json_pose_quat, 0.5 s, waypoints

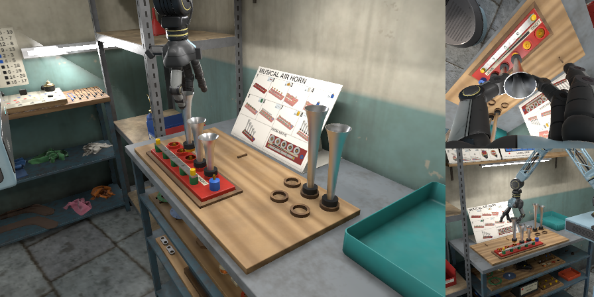R 629 289 250, 6 6 -100, 72 69 8, 33, tips 0 -30 175, 30 95 176, 0 26 177, -30 103 174. Base. Camera 211 -593 523, 48 77 -42, 84 -54 -4
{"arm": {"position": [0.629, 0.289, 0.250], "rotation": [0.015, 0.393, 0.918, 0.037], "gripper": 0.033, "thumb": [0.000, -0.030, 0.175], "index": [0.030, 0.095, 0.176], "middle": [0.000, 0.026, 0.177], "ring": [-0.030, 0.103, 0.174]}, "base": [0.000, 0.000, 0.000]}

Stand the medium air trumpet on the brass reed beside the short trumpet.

{"arm": {"position": [0.631, 0.288, 0.238], "rotation": [0.015, 0.392, 0.919, 0.038], "gripper": 0.018, "thumb": [0.000, -0.007, 0.167], "index": [0.030, 0.094, 0.177], "middle": [0.000, -0.009, 0.162], "ring": [-0.030, 0.108, 0.170]}, "base": [0.000, 0.000, -0.001]}
